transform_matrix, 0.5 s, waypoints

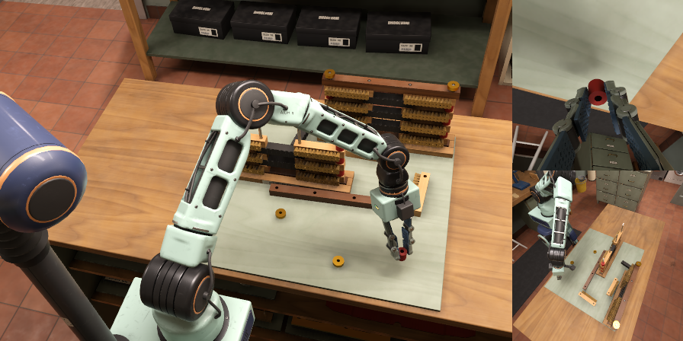R 378 -386 922, -22 -19 -96, 63 -78 1, 22. Base. Camera -403 -382 2131, 60 26 -76, 27 -96 -11
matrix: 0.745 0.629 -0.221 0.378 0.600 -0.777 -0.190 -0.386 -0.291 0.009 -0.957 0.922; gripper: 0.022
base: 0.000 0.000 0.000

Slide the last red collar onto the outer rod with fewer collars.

matrix: 0.956 0.030 -0.291 0.432 0.027 -1.000 -0.014 -0.259 -0.291 0.005 -0.957 0.971; gripper: 0.000
